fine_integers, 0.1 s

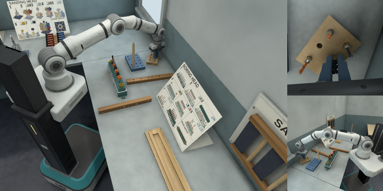R 698 -365 44, 0 0 -100, 84 -54 0, 9. Base. Camera -569 -759 1019, 64 24 -73, 39 -92 4
69757,-36477,4364,-27552,-15029,24,929,0,0,0

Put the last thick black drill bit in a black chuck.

69768,-36479,4953,-27561,-15032,8,0,3,-1,1
